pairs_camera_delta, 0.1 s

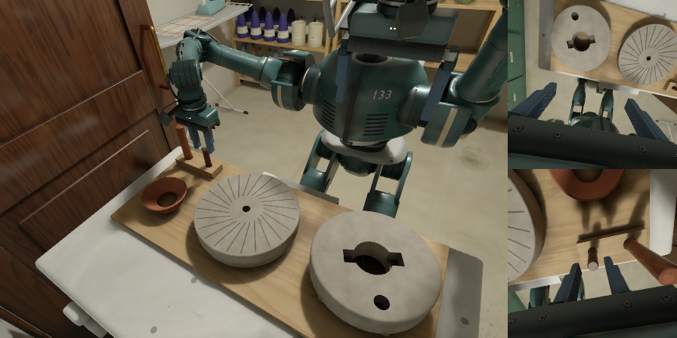R -139 -64 794, 7 73 68, -85 -31 43, 38. L 188 -100 420, 8 74 67, -84 -31 44, 110. Base. Camera 588, -8 -74 -67

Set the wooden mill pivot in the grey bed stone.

R: position x=+2 y=+16 z=+15 rotation rx=-0.2 ry=+0.2 rz=-0.1 | L: position x=+0 y=+0 z=+0 | base forward=+0 left=+0 turn_left=+0.0
